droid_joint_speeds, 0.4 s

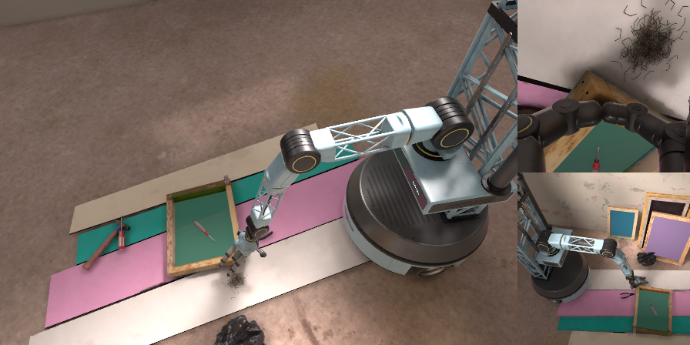R joints -2 86 2 78 -12 -5 -25, 830 61 73, 38 7 -92, 71 61 34, 0, tips 0 -13 157, 30 106 171, 0 7 159, -30 100 174. Torso joints 96. Camera 703 737 1701, -1 -57 -82, -99 15 -9

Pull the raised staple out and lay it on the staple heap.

[-0.09, 0.00, -0.10, 0.09, 0.07, -0.25, 0.01, 1.00, 0.000, 0.000, 0.000, 0.000, 0.000, 0.000, 0.000, 0.000, 0.000, 0.000, 0.000, 0.000, 0.000]
